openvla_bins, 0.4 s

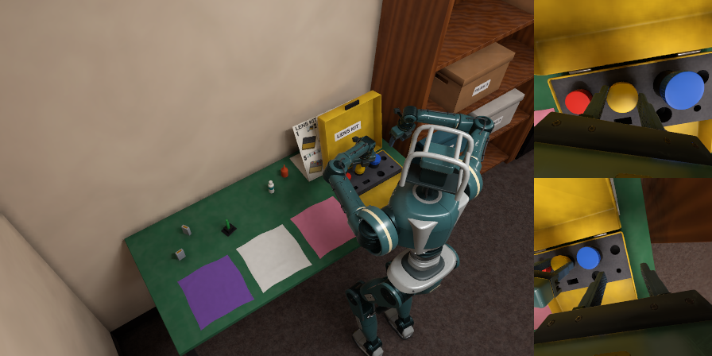R 624 -177 2152, -3 49 87, 86 -43 28, 60. L 457 -54 2201, 2 48 88, 98 -16 6, 50. Base. Camera 1764, -7 -64 -77

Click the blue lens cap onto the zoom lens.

128 128 128 128 128 128 139 128 127 129 127 129 127 163 128 128 128
